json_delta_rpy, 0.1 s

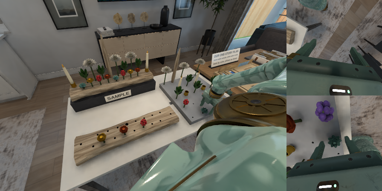R 158 -663 47, 0 0 -100, -94 35 0, 66. L 326 424 309, 0 0 -100, 0 100 0, 110. Base. Head -43 44. Camera 106 -56 607, 52 -49 -70, -68 -73 0

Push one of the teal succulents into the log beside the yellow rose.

{"right": {"position": {"x": 0.0, "y": 0.4, "z": -6.2}}}
